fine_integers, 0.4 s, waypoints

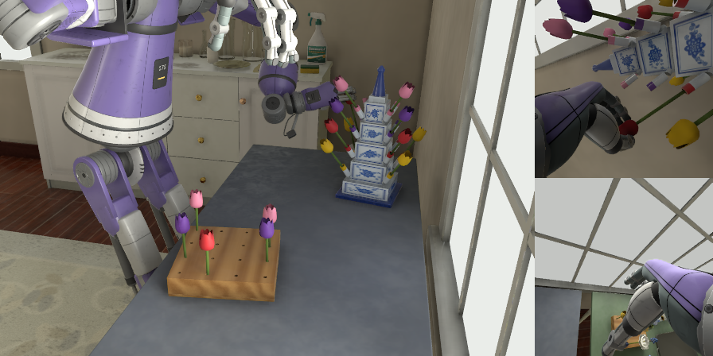R 538 -430 526, 0 0 -100, 97 -26 0, 96, tips 15 -12 123, 21 106 124, 4 106 125, -13 107 122. L 359 450 243, 42 90 -10, -78 30 -54, 21, tips 15 -28 124, 23 -65 126, 6 -64 125, -10 -40 62. Base. Camera 836 -944 622, -43 81 -40, 88 47 1
53827,-43008,52627,24876,19116,-4,9600,1494,-1204,12306,2112,10565,12424,394,10634,12532,-1255,10669,12162,35946,44988,24277,-12764,11118,4167,2095,1505,-2844,12406,2320,-6455,12553,627,-6423,12512,-987,-4040,6210,0,0,0

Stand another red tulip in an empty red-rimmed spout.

53791,-43106,52571,24823,19222,4,9600,1492,-1200,12307,2112,10562,12425,393,10631,12533,-1256,10666,12164,36406,44553,23477,-12735,11049,4149,1722,1474,-3003,12319,2300,-6330,12527,626,-6305,12478,-989,-4042,6202,12,-40,-1
